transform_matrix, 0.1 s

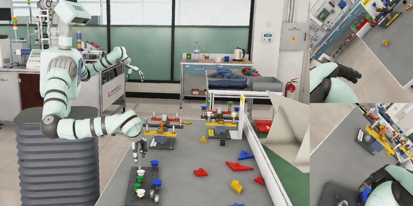R 358 -463 867, 0 0 -100, 58 81 0, 27, tips 13 12 105, 13 66 105, 6 36 62. L 400 411 1038, 0 0 -100, -98 17 0, 81, tips 13 10 103, 18 -89 104, 3 -90 105. Base. Camera 252 -1683 1382, 13 96 -23, 99 -13 1
right matrix: -0.813 0.582 0.002 0.358 0.582 0.813 0.001 -0.463 -0.001 0.002 -1.000 0.867; gripper: 0.027; thumb: 0.013 0.012 0.105; index: 0.013 0.066 0.105; middle: 0.006 0.036 0.062
left matrix: -0.173 -0.985 0.001 0.400 -0.985 0.173 0.000 0.411 -0.001 -0.001 -1.000 1.038; gripper: 0.081; thumb: 0.013 0.010 0.103; index: 0.018 -0.089 0.104; middle: 0.003 -0.090 0.105
base: 0.000 0.000 0.000

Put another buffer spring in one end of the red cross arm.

right matrix: -0.813 0.583 0.001 0.358 0.583 0.813 0.001 -0.463 -0.001 0.001 -1.000 0.851; gripper: 0.020; thumb: 0.013 0.017 0.105; index: 0.013 0.061 0.105; middle: 0.005 0.037 0.062
left matrix: -0.173 -0.985 0.001 0.400 -0.985 0.173 0.000 0.411 0.000 -0.001 -1.000 1.038
